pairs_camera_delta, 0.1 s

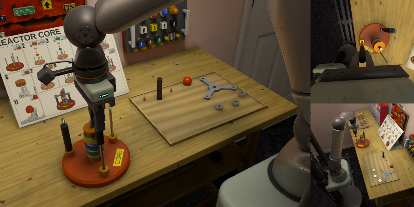R -129 43 675, -1 81 58, -52 -50 69, 17. Base. Camera 1479, 1 -82 -58

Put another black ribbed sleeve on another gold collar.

position x=+0 y=+12 z=+9 grip=-17 | base forward=+0 left=+0 turn_left=+0.0
